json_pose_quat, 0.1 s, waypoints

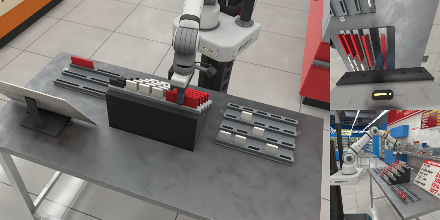R 620 297 203, 1 0 -100, 94 34 0, 7. Base. Camera 1303 768 957, -56 -44 -70, -64 77 3
{"arm": {"position": [0.620, 0.297, 0.203], "rotation": [0.003, 0.575, 0.818, 0.000], "gripper": 0.007}, "base": [0.000, 0.000, 0.000]}

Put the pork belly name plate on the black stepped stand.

{"arm": {"position": [0.620, 0.297, 0.204], "rotation": [-0.001, 0.574, 0.819, 0.002], "gripper": 0.020}}
